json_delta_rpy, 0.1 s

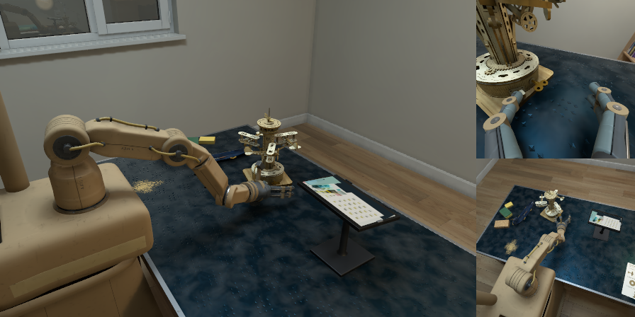R 616 -4 786, 93 22 -31, 27 -95 13, 94, tips 0 -55 122, 10 53 124, -10 53 124. Camera -6 -786 1399, 47 76 -46, 85 -53 -1

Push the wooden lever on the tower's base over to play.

{"arm": {"position": {"x": -0.9, "y": -0.5, "z": 2.9}}}
